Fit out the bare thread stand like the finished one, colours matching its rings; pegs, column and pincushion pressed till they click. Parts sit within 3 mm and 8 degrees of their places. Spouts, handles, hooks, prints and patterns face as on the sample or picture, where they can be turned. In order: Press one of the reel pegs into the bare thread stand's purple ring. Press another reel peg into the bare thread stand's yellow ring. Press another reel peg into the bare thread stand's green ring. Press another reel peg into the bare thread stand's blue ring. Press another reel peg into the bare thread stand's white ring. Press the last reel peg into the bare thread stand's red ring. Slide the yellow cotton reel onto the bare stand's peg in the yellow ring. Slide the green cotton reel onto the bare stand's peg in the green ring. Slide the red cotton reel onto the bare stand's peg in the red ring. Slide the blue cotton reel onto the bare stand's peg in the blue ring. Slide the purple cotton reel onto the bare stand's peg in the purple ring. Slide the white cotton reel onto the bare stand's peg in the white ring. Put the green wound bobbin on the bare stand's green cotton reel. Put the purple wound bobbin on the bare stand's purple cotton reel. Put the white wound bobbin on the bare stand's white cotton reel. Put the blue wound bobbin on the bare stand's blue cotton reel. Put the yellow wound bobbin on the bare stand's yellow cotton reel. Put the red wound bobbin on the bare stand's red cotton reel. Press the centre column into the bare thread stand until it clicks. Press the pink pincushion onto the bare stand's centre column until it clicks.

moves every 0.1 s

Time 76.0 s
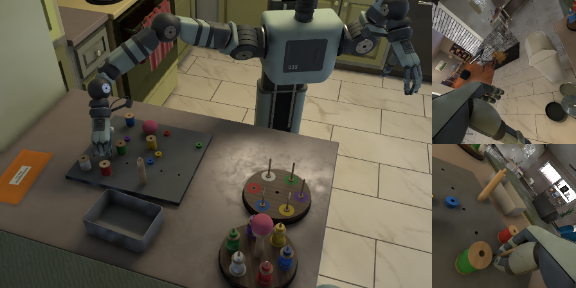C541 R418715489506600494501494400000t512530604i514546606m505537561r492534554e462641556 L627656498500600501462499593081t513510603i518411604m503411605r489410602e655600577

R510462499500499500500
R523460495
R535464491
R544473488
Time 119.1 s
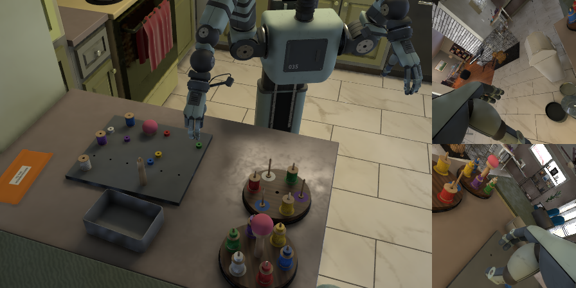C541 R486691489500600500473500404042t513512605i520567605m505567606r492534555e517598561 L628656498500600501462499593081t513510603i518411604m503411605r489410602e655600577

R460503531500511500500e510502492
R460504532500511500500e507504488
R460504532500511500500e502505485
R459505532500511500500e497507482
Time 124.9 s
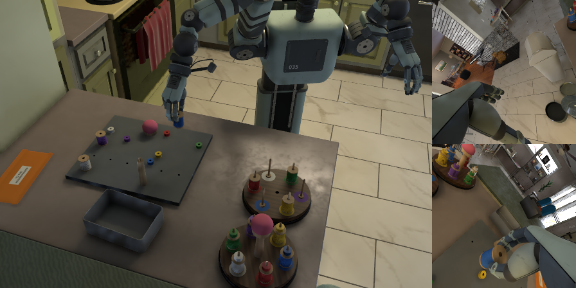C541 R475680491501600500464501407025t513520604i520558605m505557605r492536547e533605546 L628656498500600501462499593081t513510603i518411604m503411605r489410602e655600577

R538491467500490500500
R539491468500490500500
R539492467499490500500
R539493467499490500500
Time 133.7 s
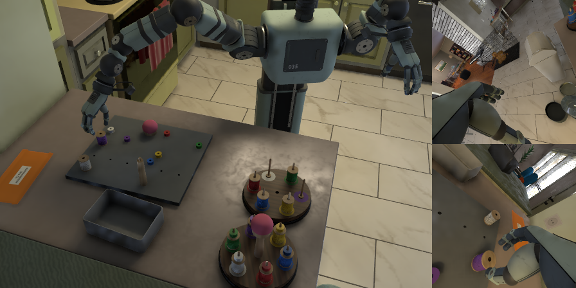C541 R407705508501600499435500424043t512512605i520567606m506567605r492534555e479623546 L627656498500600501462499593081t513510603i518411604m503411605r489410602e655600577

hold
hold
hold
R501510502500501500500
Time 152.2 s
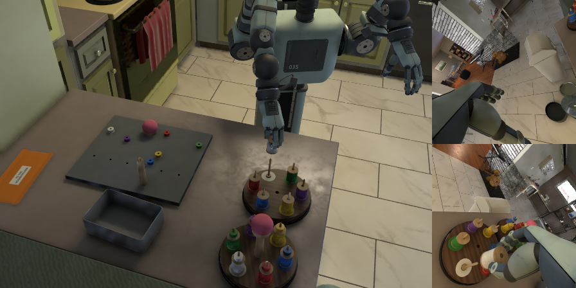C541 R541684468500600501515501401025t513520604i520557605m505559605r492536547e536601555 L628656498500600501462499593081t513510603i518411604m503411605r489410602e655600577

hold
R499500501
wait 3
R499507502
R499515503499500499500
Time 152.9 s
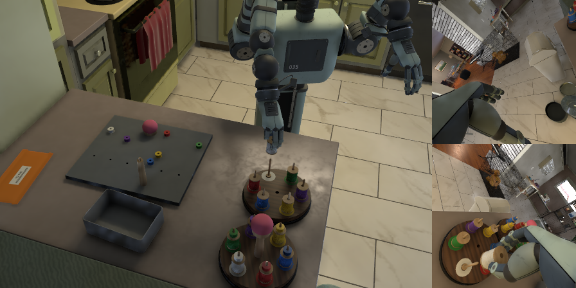C541 R540685469500600501515501401025t513520604i520557605m505559605r492536547e536601554 L628656498500600501462499593081t513510603i518411604m503411605r489410602e655600577

R500517503
R500515502
R500512501
R500511501
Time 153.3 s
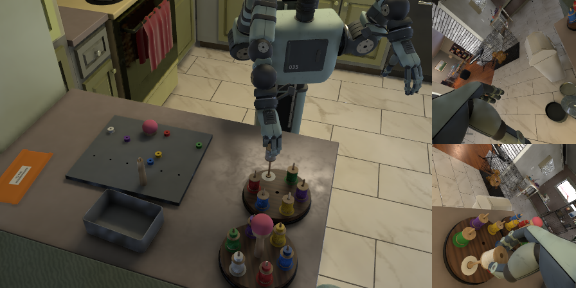C541 R540692469501600500515500401025t513520604i520557605m505559605r492536547e536603551 L628656498500600501462499593081t513510603i518411604m503411605r489410602e655600577

R500518501
R500524501
R499529501
R499530501
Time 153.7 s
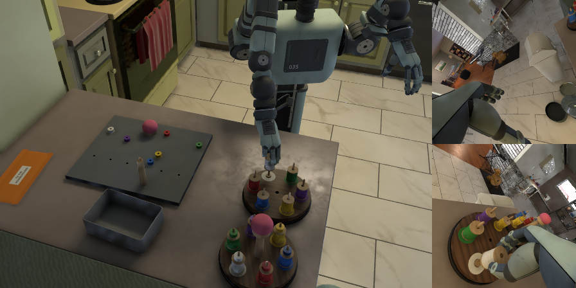C541 R540702469501600501515501401025t513520604i520557605m505559605r492536547e536606545 L628656498500600501462499593081t513510603i518411604m503411605r489410602e655600577

R500521501
R500511501t501509498i500496499m500496499
R500504502t500503500i500499500m500499500
R499501502t500499500i500501500m500501500
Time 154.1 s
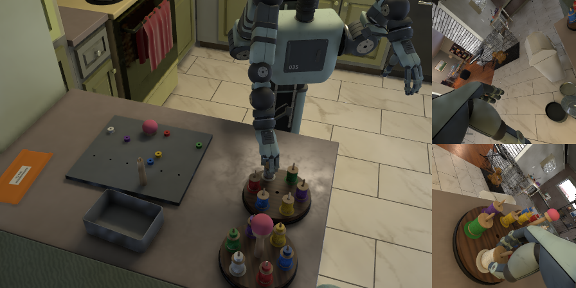C541 R540709469501600500515500401026t513520604i520558605m506559605r492536547e537609541 L628656498500600501462499593081t513510603i518411604m503411605r489410602e655600577

hold
Rt500499500i500501500m500501500
R500500500t500499500m500501500
Rt500497500i500503500m500503500
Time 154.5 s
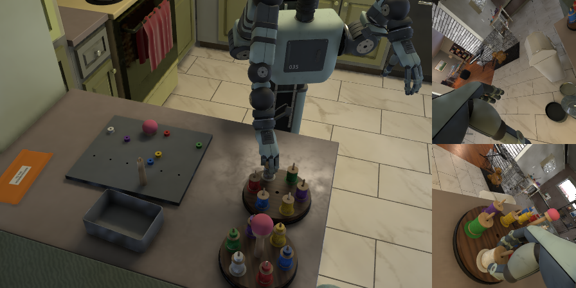C541 R540709469501600501515500401029t513518605i520559605m506560605r492536547e537609540 L628656498500600501462499593081t513510603i518411604m503411605r489410602e655600577

Rt500494500i500506500m500506500r500499502
Rt500495500m500504500r500498505
Rt500497500r500498507
Rt500503500i500499500r500499507
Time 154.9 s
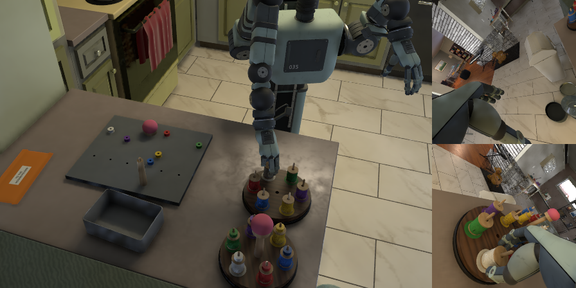C541 R540709469501600501515500401039t512513605i520565605m506565605r492534551e537609540 L628656498500600501462499593081t513510603i518411604m503411605r489410602e655600577

R500493501i500496500m500496500
R500483501t500506500i500498500m500498500r500500502
R499470502t500501500m499500500
R497459504i500499500m500499500
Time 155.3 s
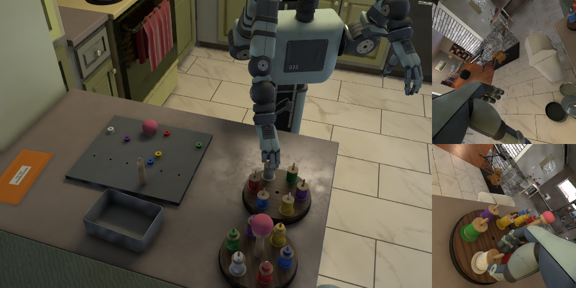C541 R540702469501600500515500401032t513518605i520562605m505563605r492534555e536606545 L628656498500600501462499593081t513510603i518411604m503411605r489410602e655600577

R486462511500502500500t500499500
R471473520
R462488526500502500500
R459501528500503500500
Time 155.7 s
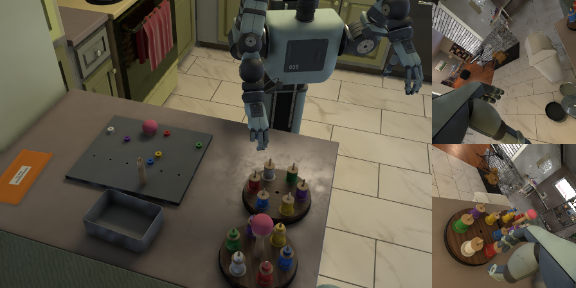C541 R530690476501600500513500401032t512517605i520561605m506562605r492534555e530600556 L628656498500600501462499593081t513510603i518411604m503411605r489410602e655600577

R457510528500504500500
R459514527500503500500
R460517528501503500500e480500501
R461518528501504500500e491502494
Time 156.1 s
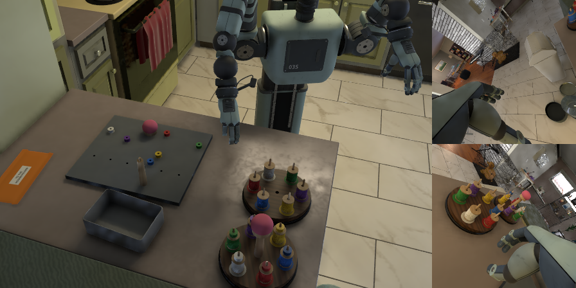C541 R511696488501600500508500400032t512517605i520561605m506562605r492534555e520598560 L628656498500600501462499593081t513510603i518411604m503411605r489410602e655600577

R462520527500504501500e495505486
R463522526500503501500e493509480
R465522524500502500500e489512476
R469521521500502500500e485513476
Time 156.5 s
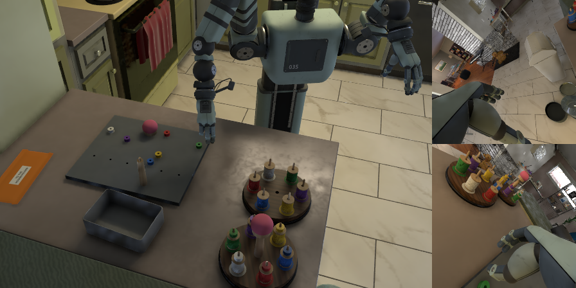C541 R495706499501600500503500400032t512517605i520561605m506562605r492534555e516602552 L628656498500600501462499593081t513510603i518411604m503411605r489410602e655600577

R477519517e483512482
R486514511e484509490
R493508506500501500500
hold
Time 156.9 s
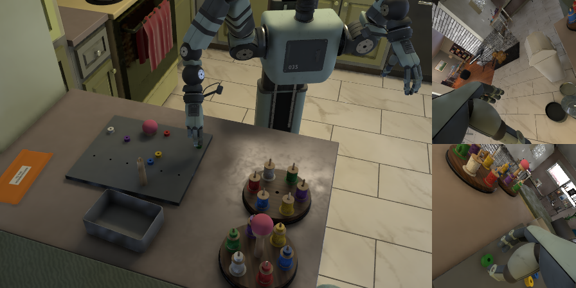C541 R487712504501600500501500400032t512517605i520561605m506562605r492534555e510605547 L627656498500600501462499593081t513510603i518411604m503411605r489410602e655600577

hold
R501499501
hold
R501502501
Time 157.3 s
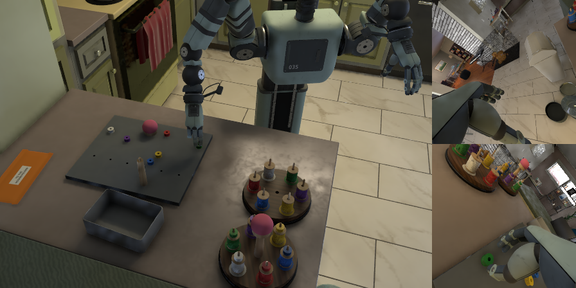C541 R487712504501600500501500400032t512517605i520561605m506562605r492534555e509605547 L628656498500600501462499593081t513510603i518411604m503411605r489410602e655600577

R502510502500499501500
R502515502t500503500i500498500m500498500
R501513501m500499500
R501508501t500501500i500499500m500500501
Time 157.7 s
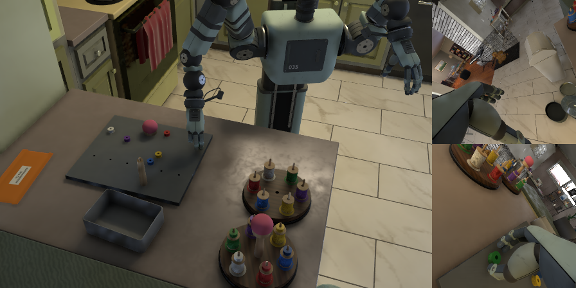C541 R488717504501600501502501400030t512518605i520560605m506561605r492534555e507608544 L628656498500600501462499593081t513510603i518411604m503411605r489410602e655600577

Rt500501500i500499500m500501500
Rm500498500
Rm500499500
R500499501t500504500i500496500m500496500
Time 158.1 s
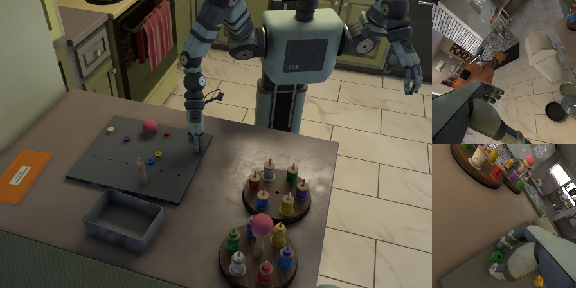C541 R488719504501600500502500400027t513519605i520559605m506560605r492534555e506609543 L628656498500600501462499593081t513510603i518411604m503411605r489410602e655600577

Rt500505500i500495500m500495500
Rt500505500i500495500m500495500
Rt500505500i500494500m500495500
Rt500505500i500495500m500495500
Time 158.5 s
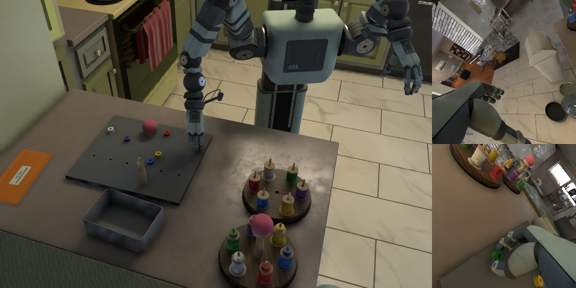C541 R488719504501600500502500400018t513524605i520554605m506555605r492534555e506609543 L628656498500600501462499593081t513510603i518411604m503411605r489410602e655600577

Rt500500499i500499500m500495500
Rt500503499i499498499m500499499
Rt501508498i499496499m500498499r500500499
Rt501509498r500500497
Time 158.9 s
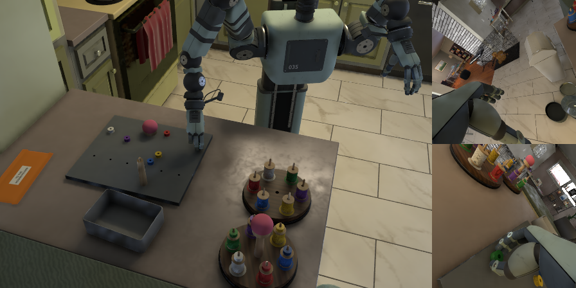C541 R488719504501600500502500400016t513524605i520552606m506553605r492534555e506609543 L628656498500600501462499593081t513510603i518411604m503411605r489410602e655600577

hold
R504494500
R508486497t500507498i499495498m499497498r500500498
R519480490500498500500r500500498
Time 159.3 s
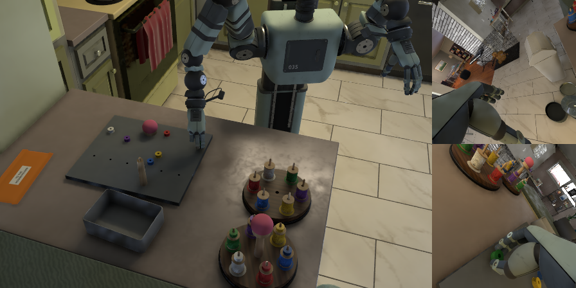C541 R489716503501600500502500400014t513526604i520552606m505553605r492534552e509607544 L627656498500600501462499593081t513510603i518411604m503411605r489410602e655600577

R533478482500497500500r500500498
R542479476500497500500m500497499r500501498
R545480475500496500500t501508498
R545481475499495500500
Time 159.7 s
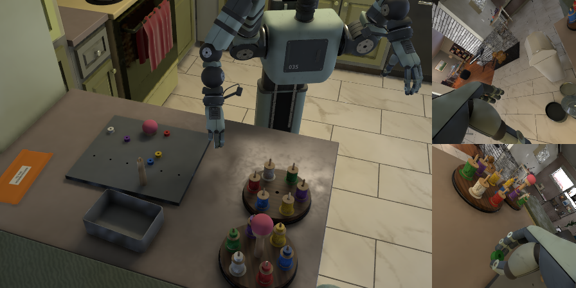C541 R506707494500600501507501400014t512525604i520552605m505553605r492534550e528604547 L628656498500600501462499593081t513510603i518411604m503411605r489410602e655600577

R544482475499495500500r500501499
R544483476500495499500
R545483476500495499500e523502507
R544485476500495500500e507498507
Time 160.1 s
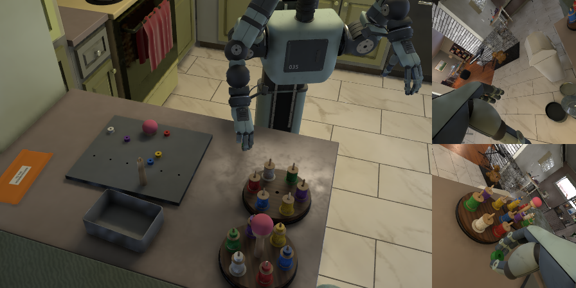C541 R523701484500600501514501401014t512525604i520552605m505553605r492535549e543605550 L628656498500600501462499593081t513510603i518411604m503411605r489410602e655600577

R544485475500495500500e495496504
R542486475500496499500e490497500
R540487477499496499500e496502495
R536490480499496500500e500504492
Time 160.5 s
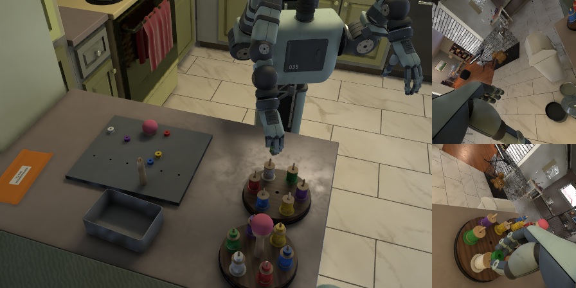C541 R542694473500600501520501402014t512525604i520552605m505553605r492535549e541604551 L628656498500600501462499593081t513510603i518411604m503411605r489410602e655600577

R531493483500497500500e500505490
R523496487e502506491
R516498491500499500500e505506492
R510502495e503505493
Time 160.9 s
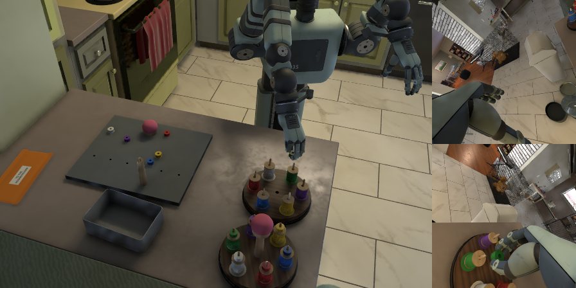C541 R555692465500600501524501403014t512525604i520552605m505553605r492535549e542606548 L628656498500600501462499593081t513510603i518411604m503411605r489410602e655600577

R504506499e498503493
R500506501e497502494
Re498501497
hold
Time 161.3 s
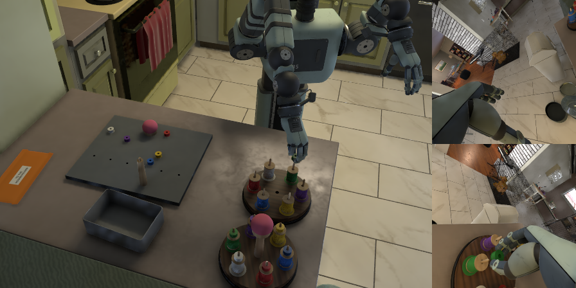C541 R557694464500600501524501403014t512525604i520552605m505553605r492535549e542606546 L628656498500600501462499593081t513510603i518411604m503411605r489410602e655600577

hold
R499506502
R499512502
R500513502
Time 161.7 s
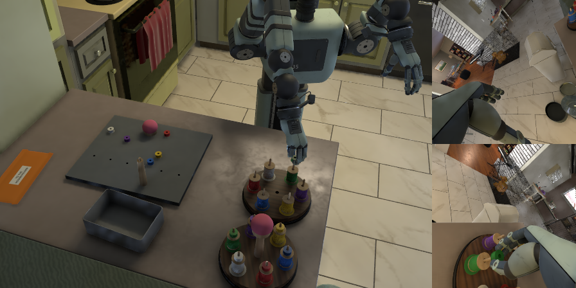C541 R557697465500600501524501403014t512525604i520552605m505553605r492535549e542607545 L628656498500600501462499593081t513510603i518411604m503411605r489410602e655600577

R500512501
R500513501
R499513501
R499511501
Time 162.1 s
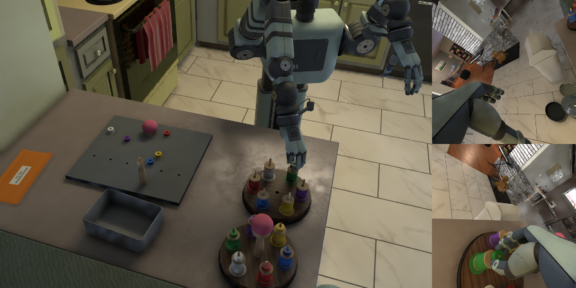C541 R557702465500600501524501403014t512525604i520552605m505553605r492535549e543609542 L628656498500600501462499593081t513510603i518411604m503411605r489410602e655600577

R499507501t500506498i499497499m500498499
R500503501t500502500i500499500m500499500
R500501501t500499500i500501500m500501500e496501497
Re495501497
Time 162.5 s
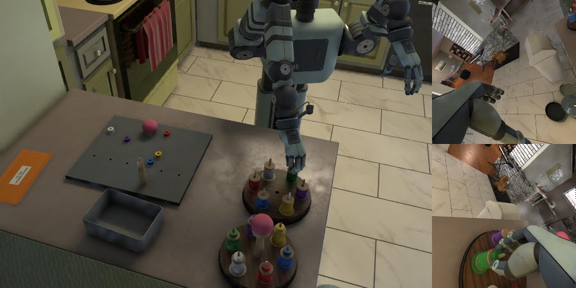C541 R557705465500600501524501403016t512524605i520552605m505553605r492535549e542610541 L628656498500600501462499593081t513510603i518411604m503411605r489410602e655600577

Rt500499500i500501500m500501500
Rt500499500i500501500m500502500
Rt500497500i500503500m500503500
Rt500495500i500507500m500505500r500499502
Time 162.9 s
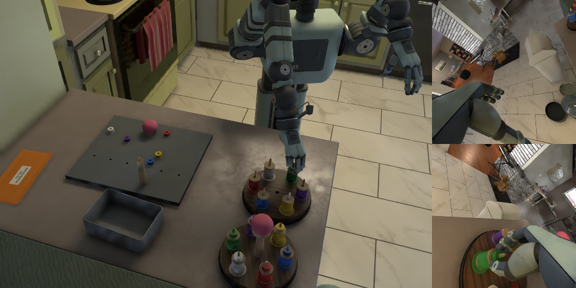C541 R557705465500600501524501403019t512523605i520554605m505555605r492535549e542610541 L628656498500600501462499593081t513510603i518411604m503411605r489410602e655600577

Rr500499504
Rm500503500r500499505
Rt501501500i500499500m501500500r500499504
R499492501t501498500i500502500m500502500
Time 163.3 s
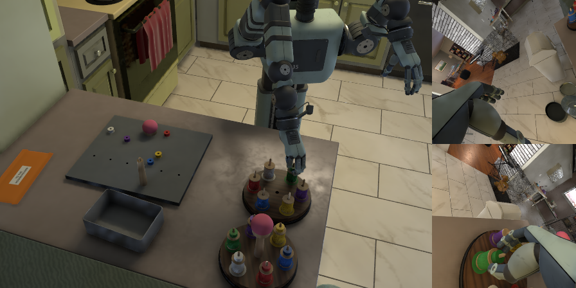C541 R557705465500600501524501403028t512519605i520560605m505559605r492534554e542610541 L628656498500600501462499593081t513510603i518411604m503411605r489410602e655600577

R499482502r500500502
R494471504499501500500t500498500i500502500
R487462506499503500500
R474466511500505500500
